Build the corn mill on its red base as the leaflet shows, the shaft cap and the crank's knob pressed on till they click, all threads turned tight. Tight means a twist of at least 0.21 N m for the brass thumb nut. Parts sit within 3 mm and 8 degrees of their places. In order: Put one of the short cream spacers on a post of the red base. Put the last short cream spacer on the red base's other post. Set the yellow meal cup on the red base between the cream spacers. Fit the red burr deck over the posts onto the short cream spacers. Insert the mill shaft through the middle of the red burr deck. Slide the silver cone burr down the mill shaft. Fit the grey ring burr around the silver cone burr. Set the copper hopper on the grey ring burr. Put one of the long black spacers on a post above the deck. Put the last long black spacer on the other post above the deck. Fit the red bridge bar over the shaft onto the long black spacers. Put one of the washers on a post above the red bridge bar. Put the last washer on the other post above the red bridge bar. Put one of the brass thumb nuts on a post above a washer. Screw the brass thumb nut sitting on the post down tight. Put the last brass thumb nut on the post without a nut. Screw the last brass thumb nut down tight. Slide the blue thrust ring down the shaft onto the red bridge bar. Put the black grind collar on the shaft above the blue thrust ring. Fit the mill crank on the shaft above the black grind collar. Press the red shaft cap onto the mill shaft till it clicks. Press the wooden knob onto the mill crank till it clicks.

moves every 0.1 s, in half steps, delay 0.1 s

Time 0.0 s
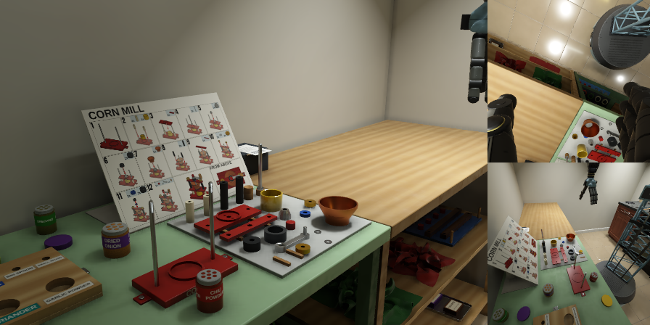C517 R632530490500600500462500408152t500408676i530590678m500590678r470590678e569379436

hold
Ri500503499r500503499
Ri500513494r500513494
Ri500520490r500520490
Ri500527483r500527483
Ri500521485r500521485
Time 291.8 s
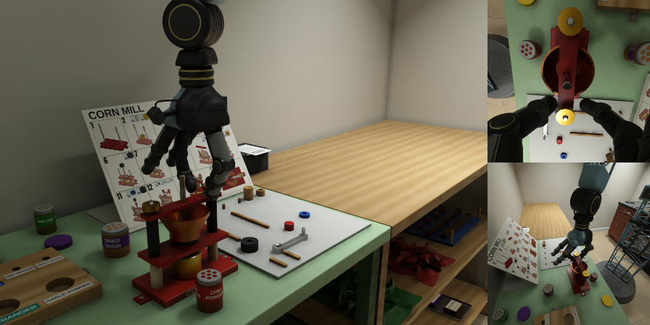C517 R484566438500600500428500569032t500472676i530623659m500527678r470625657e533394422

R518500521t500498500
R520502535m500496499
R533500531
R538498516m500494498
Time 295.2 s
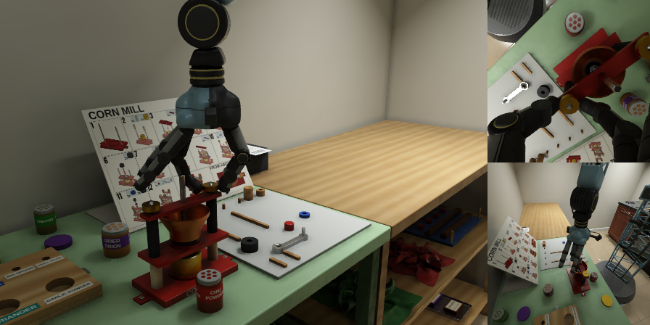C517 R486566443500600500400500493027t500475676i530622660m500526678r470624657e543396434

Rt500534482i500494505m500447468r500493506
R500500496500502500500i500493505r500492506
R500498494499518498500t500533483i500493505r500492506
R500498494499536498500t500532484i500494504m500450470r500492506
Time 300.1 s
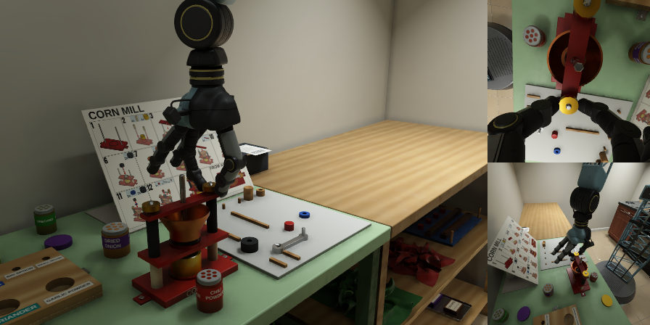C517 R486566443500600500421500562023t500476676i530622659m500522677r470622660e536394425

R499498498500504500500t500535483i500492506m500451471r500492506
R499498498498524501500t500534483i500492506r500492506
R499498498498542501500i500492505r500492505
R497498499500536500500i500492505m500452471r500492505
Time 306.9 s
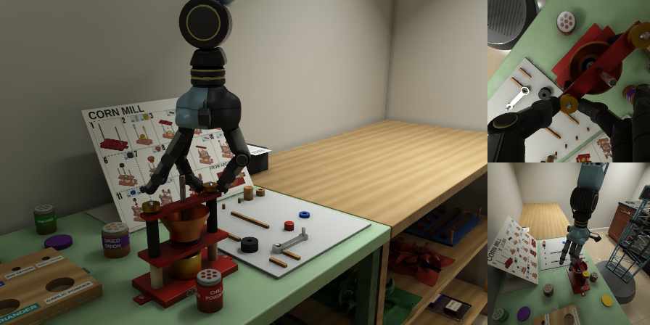C517 R486566443499600500400499505021t500477674i530605672m500521677r470599675e542396433

R500500496499516498500
R500500496499532498500
R499498496499528498500
R499498498
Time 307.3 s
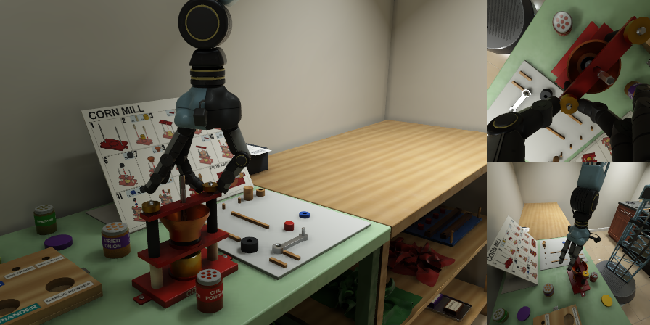C517 R486566443500600500401499515021t500477674i530605672m500521677r470599675e541395431

hold
hold
R499498498500520500500t500532484i500503498m500451470
R499498498500538500500
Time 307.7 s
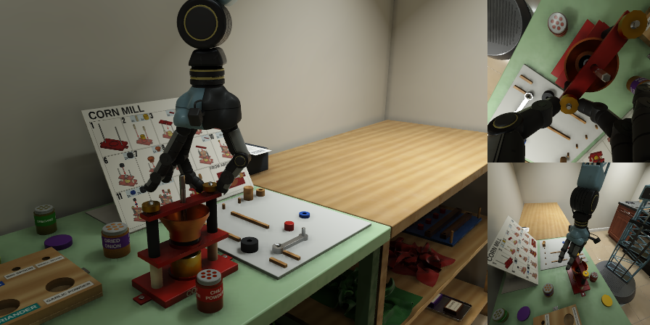C517 R486566443500600500402500520021t500477674i530605672m500521677r470599675e541395431

R499498498500532500500
hold
R499498498500504500500
hold
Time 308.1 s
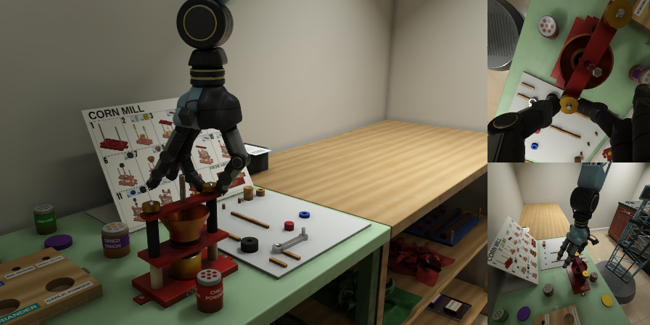C517 R486566443500600500407500536021t500477674i530604673m500521677r470599675e539395429

hold
R499498498499522498500
R499498498499538498500
R499498498500534500500
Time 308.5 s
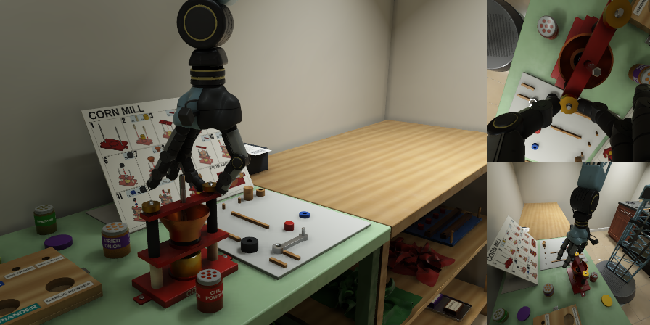C517 R486566443500600500408500540021t500477674i530605673m500521677r470599675e539394428

hold
hold
hold
R499498498499522498500
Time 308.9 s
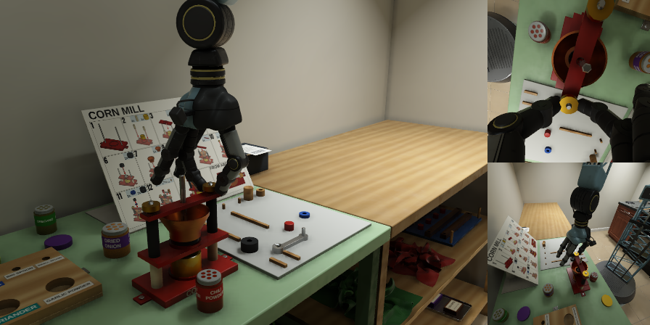C517 R486566443500600500415499552021t500477674i530605673m500521677r470599675e537394426

R499498498499538498500
R499498498500534500500
hold
hold
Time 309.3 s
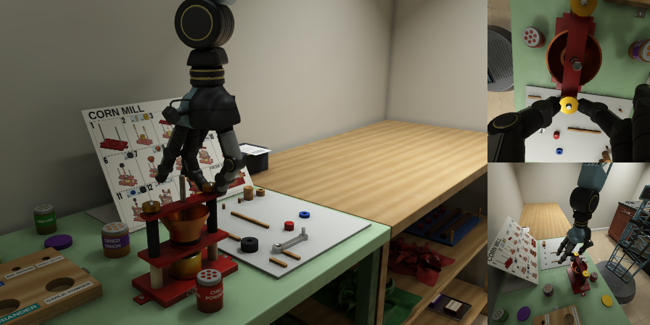C517 R486566443500600500424500565021t500477674i530605672m500521677r470599675e536394425

hold
R497498499499522498500
R497498499500538500500
R497498499500534500500
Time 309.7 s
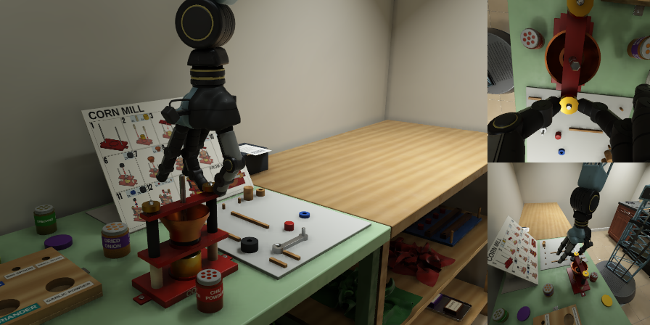C517 R486566443500600500427500569021t500477674i530605672m500521677r470599675e535394424

hold
hold
R500498500500524500500
R500498500500540500500
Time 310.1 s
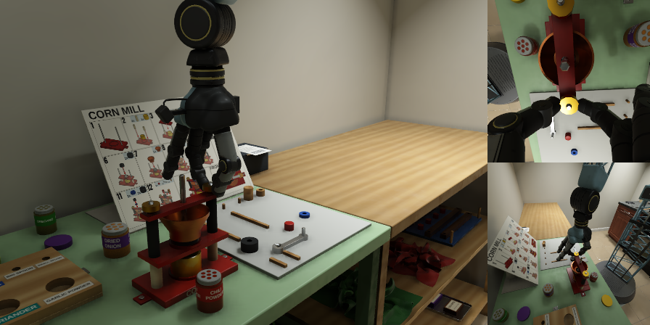C517 R486566443500600500437500578021t500477674i530605672m500521677r470599675e534393422

R498498501500534500500
hold
R498498501500506500500
hold
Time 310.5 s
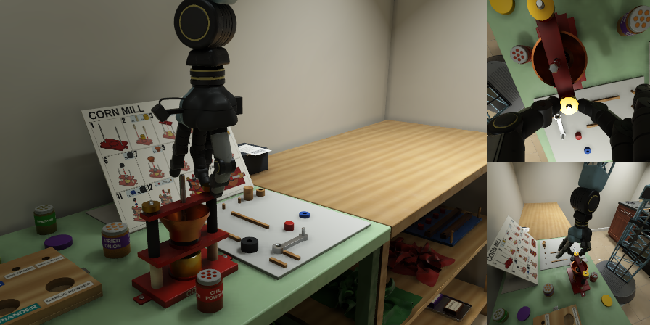C517 R486566443500600500451500587021t500477674i530605672m500521677r470599675e533393420

hold
R498498501499524498500e497500497
R498498501499540498500
R498500501500534500500m500450469
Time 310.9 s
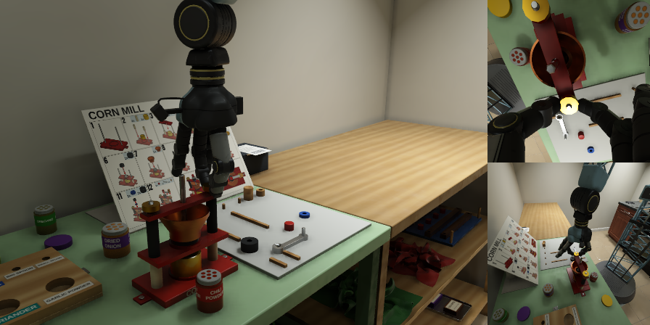C517 R486566443500600500459500591021t500477674i530605672m500521677r470599675e533393420

hold
hold
R493498498
hold
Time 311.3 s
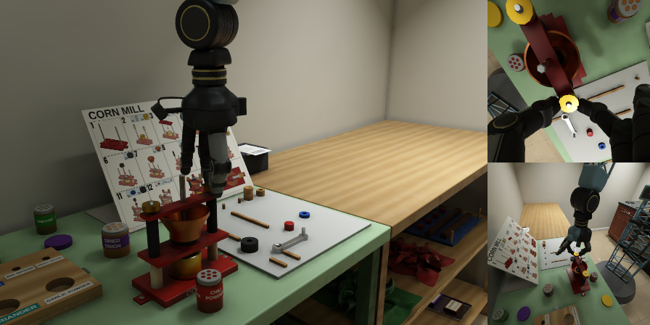C517 R487566443500600500469500595020t500477674i530605672m500520677r470599675e532393419

Rt500517493i500502499m500473488
Rt500499500i500501500m500499500
Rm500500501
Rm500500499
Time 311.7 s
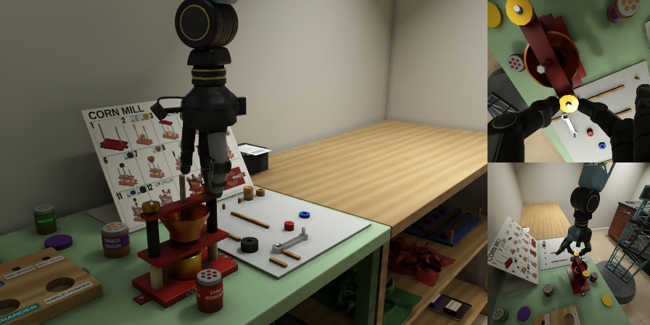C517 R487566443500600500469500595024t500475675i530606672m500522678r470599675e532393419

Rt500500499m500499499
Ri500501499m500499499r500502499
Rt500496500i500503498m500503500r500503498
Rt500493501i500512492m500507500r500513492
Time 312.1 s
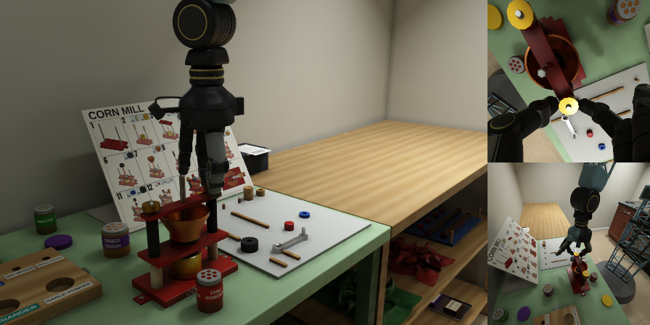C517 R486566443500600500469500595028t500473675i530603673m500524678r470600675e531393419

Rt500491501i500510493m500508500r500515491
Rt500495501i500514489m500504500r500515490
Rt500499500i500509493r500511491
Rt500501500i500509493r500508493
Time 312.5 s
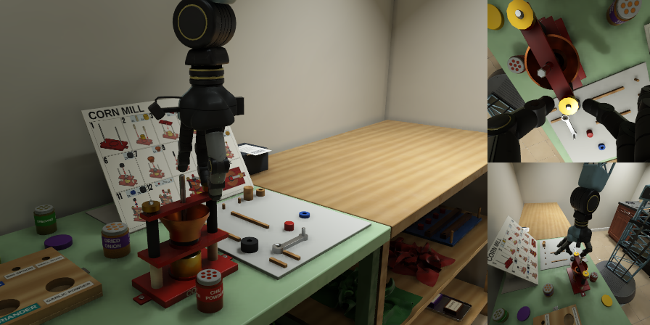C517 R486566443500600500469500595042t500466676i530612668m500531678r470617664e532393419

Ri500506495
Ri500505496
R500490500i500505496
R500474500
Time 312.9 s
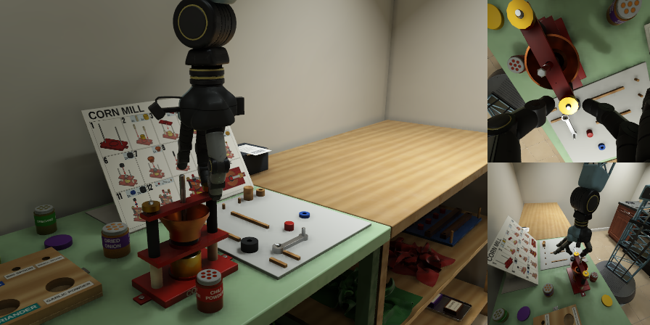C517 R486566443500600500469500595041t500467676i530616664m500531678r470618663e532393419

R500470500i500505496
R502482499i500505495
R500496500i500505496
Ri500505496
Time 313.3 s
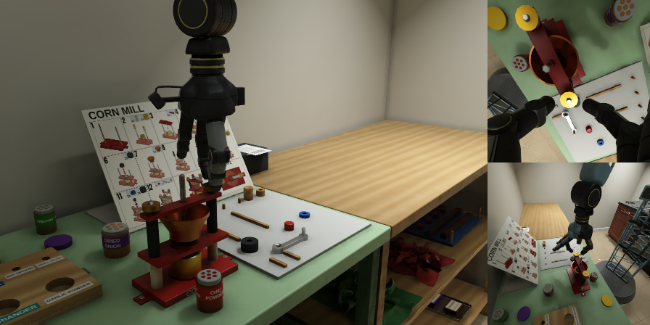C517 R486561443500600500469500595041t500467676i530621661m500531678r470618663e533390418

Ri500504496
Rt500499501i500501499
Rt500491504i500502498m500508503
Rt500472506m500528505
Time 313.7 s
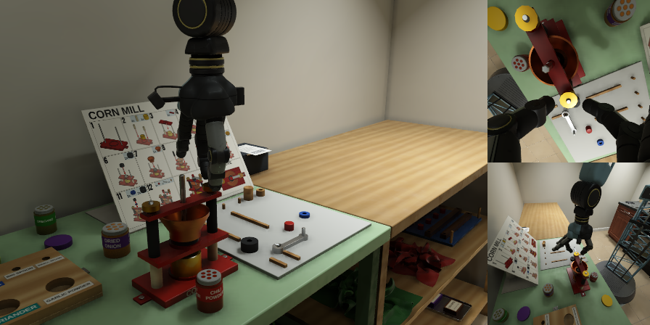C517 R486561443500600500469500595042t500466676i530622659m500531678r470618663e533390418

Rt500455503m500546503
Rt500452497m500548497
Rt500465495m500532495
Rt500481495
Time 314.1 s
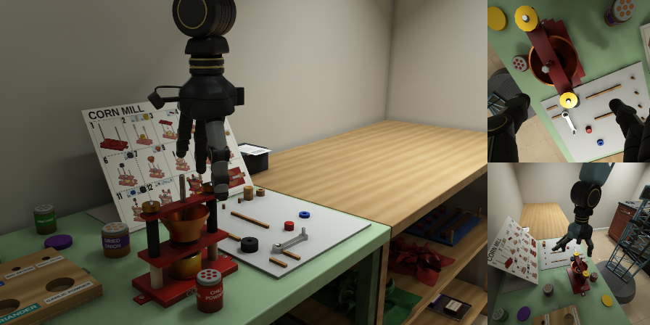C517 R486561443500600500469500595138t500421680i530623659m500581681r470618663e533390418

Rt500492497
hold
R503498501t500499499i500502498m500499500r500507494
R510494509t500503499m500496499
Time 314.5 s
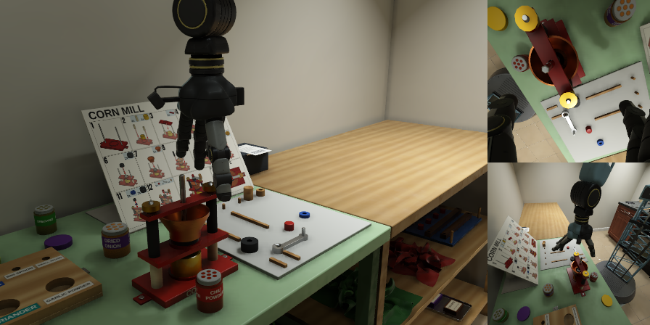C517 R486561443500600500469500595152t500409677i530623659m500590679r470618663e533390418

R520492520t500507499m500492499
R535504538t500509499m500491499
R546524549500498500500t500510500m500490500
R557540560t500509500m500490500
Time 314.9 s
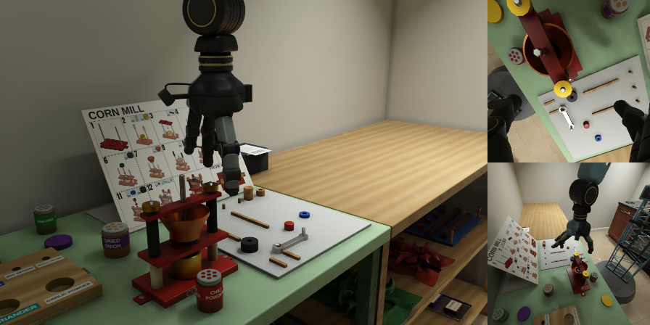C517 R491561448500600500469500595139t500417676i530622659m500580678r470624657e536389420

R558544564500496500500t500508500m500490500
R563544566t500506500m500489500
R561544567500496500500t500506499m500489500
R563546566t500507499m500489500
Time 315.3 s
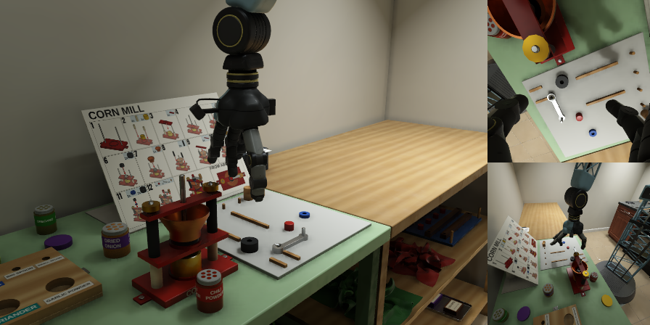C517 R503570461500600500466500594117t500426676i530622659m500566678r470624657e541395431

R561546567500498500500t500508500m500489500
R563546566500498500500t500508500m500489500
R561544567500496500500t500509500m500489500
R563544566t500509500m500489495
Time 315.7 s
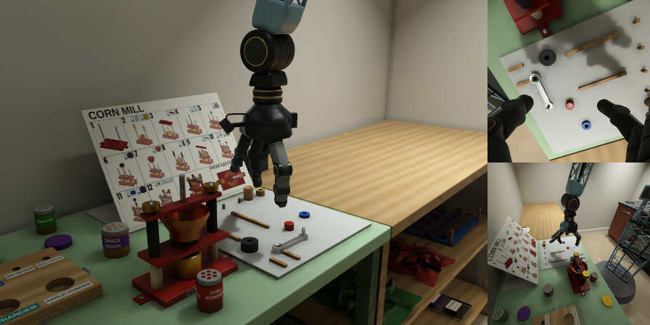C517 R515579474500600499464501593095t500435676i530622659m500553678r470624657e549403443

R563544566502498499500t500509500m500489490e548544555
R563544566503498501500t500509500m500489486e551544551
R560546565501496502500t500509500m500490487
R557546560t500509498m500490492
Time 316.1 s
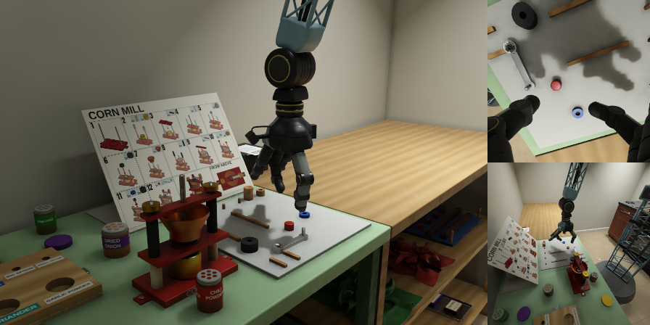C517 R528588487500600500462500593069t500445676i530622659m500537666r470624657e558412454

R549544552t500510492m500496496
R535540536502498499500t500511487m500497499
R518534521t500511484m500498500
R505522509t500510489
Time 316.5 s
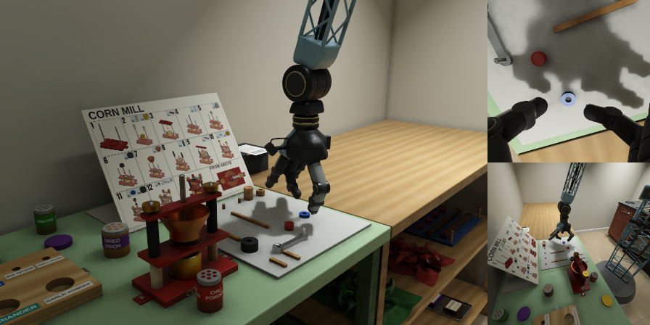C517 R536597497500600499461501592049t500459667i530622659m500530660r470624657e567421462

Rt500507496m500499500
Rt500502503i500501499m500490496r500498501
Rt500495504i500503497m500499500r500500499
Rt500498499i500503497m500502501
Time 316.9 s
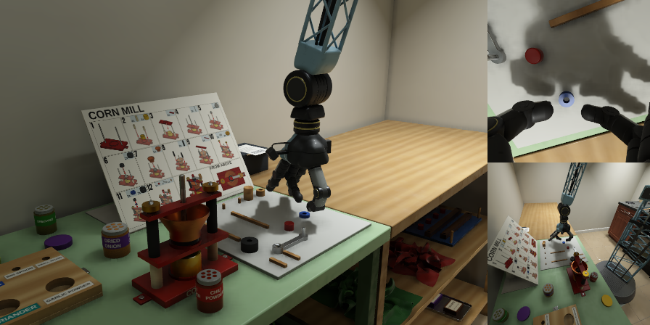C517 R537599497500600500461500592035t500466660i530622660m500525658r470622660e566423463

R499508498t500502497
R501524497
R501536497
R500536500t500503499
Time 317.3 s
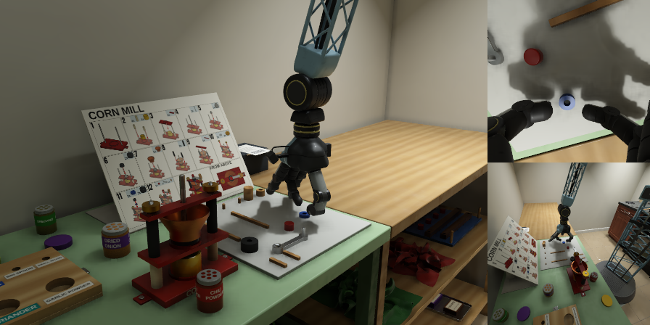C517 R537602497500600500461500592039t500466658i530621660m500529660r470619662e566425463

R500526500t500502500i500505496r500505496
hold
Ri500503497r500503498
Rr500504496
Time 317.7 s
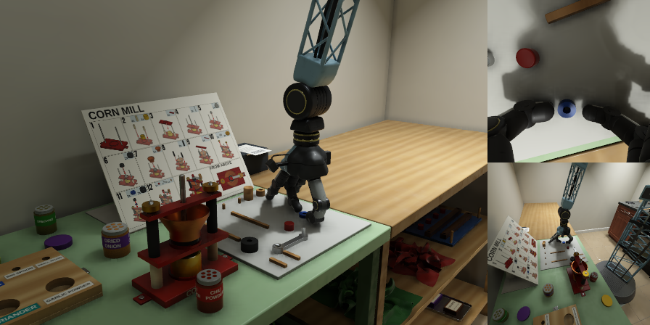C517 R537606497500600500461500592037t500468657i530625657m500529659r470622659e564429464

Rt500501501r500502498
Rt500502501m500499501
Rt500505501m500496501
Rt500505500
Rm500496500
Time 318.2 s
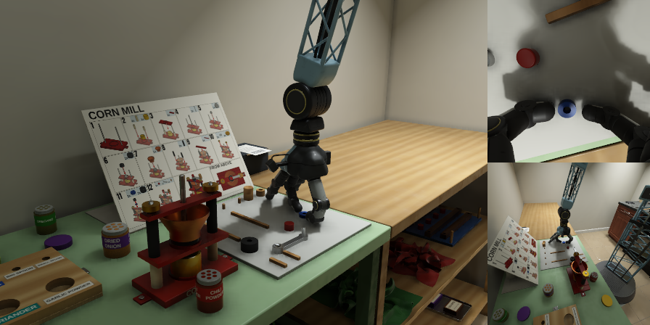C517 R537606497500600500461500592034t500470658i530625656m500527659r470625657e565429464

Rt500503500m500496500
Rm500496501
Rt500503501m500496501
Rt500503501m500496501
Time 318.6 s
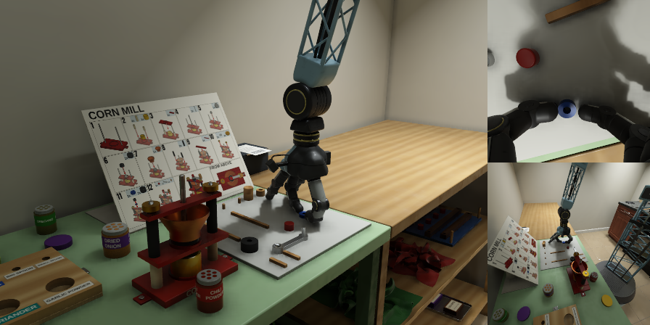C517 R537606497500600500461500592026t500474657i530625656m500522659r470625657e565429464

Rt500503501m500496501
Rt500504500m500496500
Rt500500499i500499501m500498499r500499501
Rt500503498i500494506m500494497r500494505
Rt500505497i500493506m500490495r500493506
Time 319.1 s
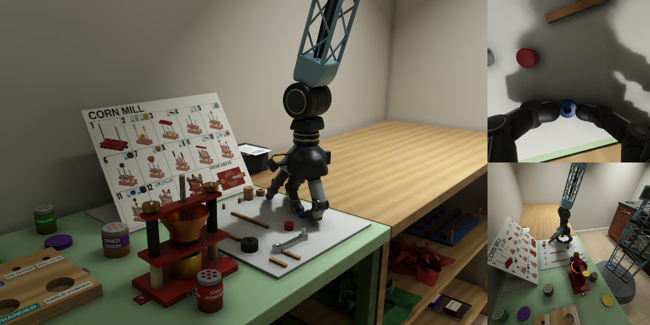C517 R537606497500600500461500592020t500476658i530625656m500519660r470624657e565429464

Ri500493506r500492506
R502502499t500507498i500492506m500490496r500492506
R501490497m500490496r500492506
R501476497t500505499i500492506m500493498r500492506
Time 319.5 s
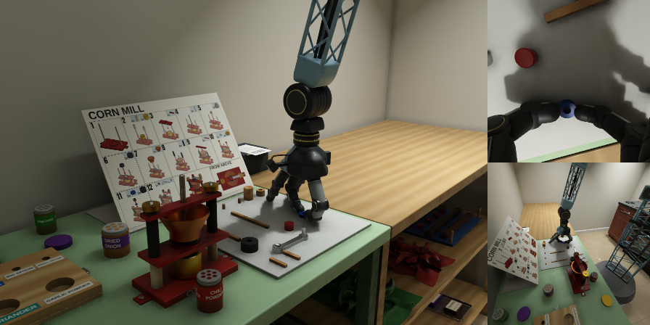C517 R537606497500600501461499592018t500476657i530620661m500517659r470619662e564429464

R495458493t500503499i500492506m500495498r500492505
R488442490t500504498i500492505m500495498r500492505
R470434471t500506498m500493497r500492505
R454432451i500496503m500492497r500494504
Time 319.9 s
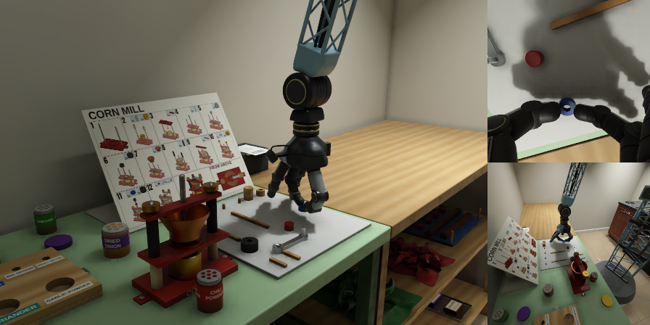C517 R536598496500600501461499592017t500477658i530610669m500517659r470609669e565422462

R440438435t500507497i500495503m500491496r500495503
R434442431500498500500m500490496r500496502
R433446429t500508497i500498501m500489495r500496502
R433446429497498499500t500508496i500497502m500488494r500495502e463452452
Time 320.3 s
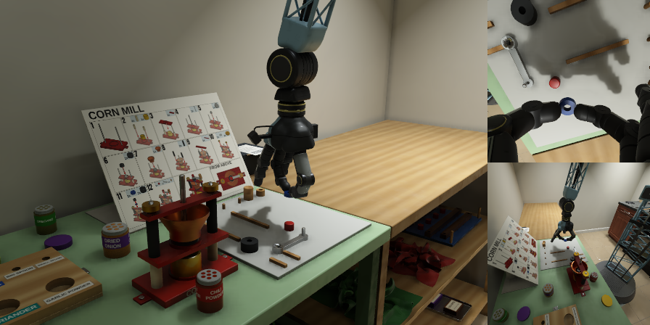C517 R525586485500600501460499592016t500478658i530603673m500517660r470602673e557410452

R432448427497498499500i500496502r500495502
R431448430
R433448429500498500500
R433446429500498500500i500498501r500498501
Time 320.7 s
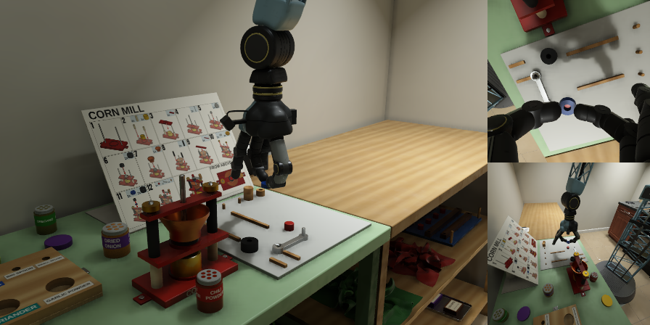C517 R512575471500600500459500591016t500478658i530599675m500517660r470597675e549400441

R433446429
R433446429498498501500i500497501
R431446430498498501500
R433446429
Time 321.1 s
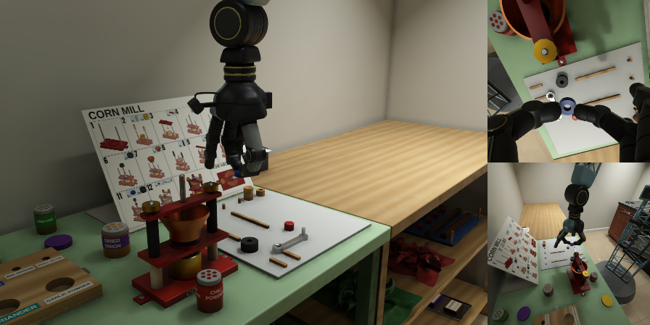C517 R498564457500600500458500591016t500478658i530597676m500517660r470595676e542392429

R433448429499498498500
R433448429e482470447
R436452432500498500500
R443458440
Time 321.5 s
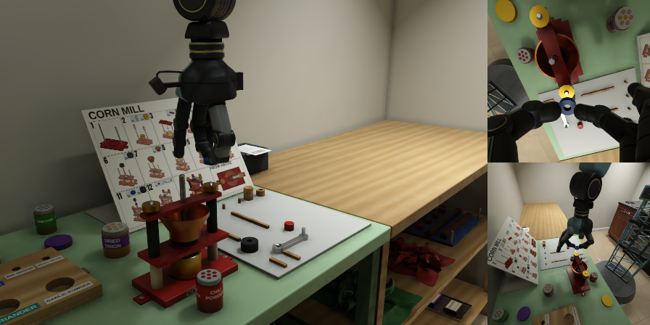C517 R484554442500600500457500590016t500478658i530595676m500517660r470595676e537385417

R457478454500498500500
R469498469
R484508485
R494504496498500501500
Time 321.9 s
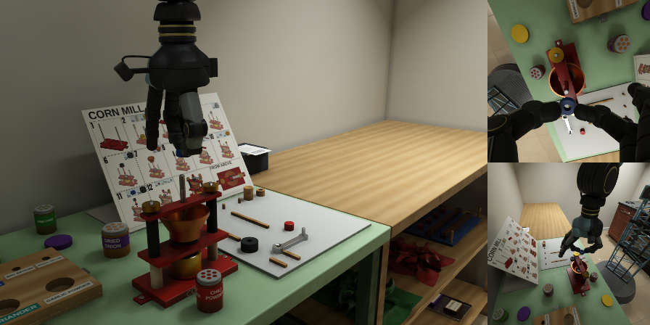C517 R475549433500600501456500590016t500478658i530595676m500517660r470595676e534382409

hold
hold
hold
R502516499
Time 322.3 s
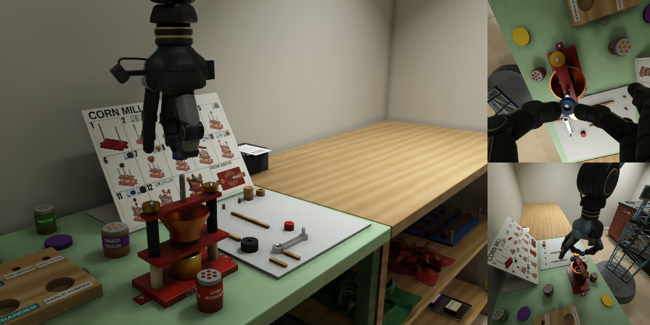C517 R474549432500600500456500590016t500478658i530595676m500517660r470595676e533383410

R504530499
R504538499
R500534500
R500524500
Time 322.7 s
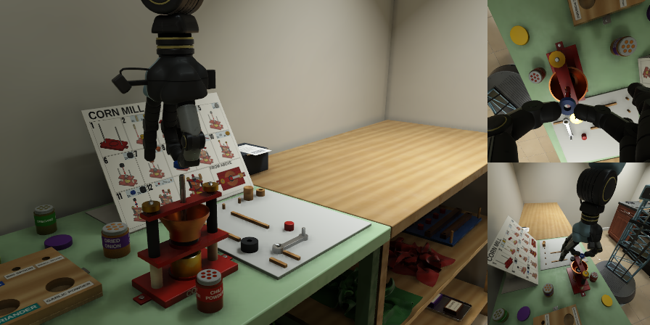C517 R475554432500600500456500590016t500478658i530595676m500517660r470595676e531386411

R500516500
R500508500
R500504500
hold
